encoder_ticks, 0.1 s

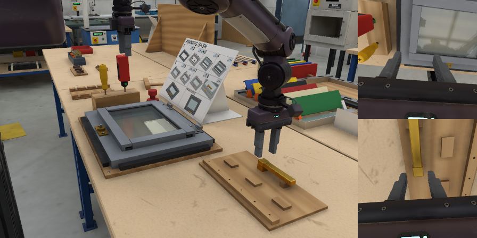R joints 80 30 -111 55 -63 7 28, 583 -277 67, 0 0 -100, -100 -1 0, 38. L joints 116 64 -114 131 -82 7 -23, 362 247 267, 0 0 -100, 2 -100 0, 58. Torso joints 882. Base. Camera 61 -838 452, 40 84 -37, 90 -43 0
2957,2389,780,2675,1330,2131,2370,38,3363,2778,747,3540,1114,2127,1782,58,882,0,0,2048

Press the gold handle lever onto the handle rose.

2941,2380,779,2659,1346,2127,2368,38,3362,2778,746,3540,1114,2127,1781,58,882,0,0,2048
